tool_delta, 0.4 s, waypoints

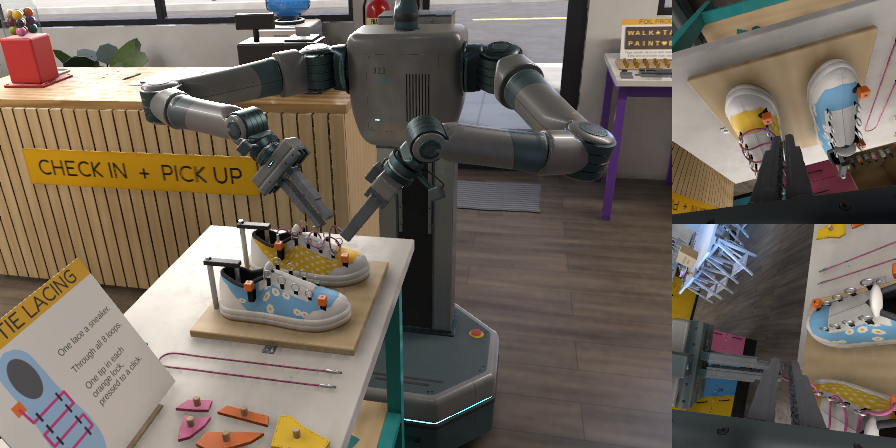R -62 564 1201, 59 63 -51, -65 74 17, 14. L -9 597 1193, -60 79 14, -34 -9 -94, 5. Base. Camera 1574, -3 43 90, 100 6 0

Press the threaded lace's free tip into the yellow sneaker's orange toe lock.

R506497522500500500500 L505496500503497486495 B500500500
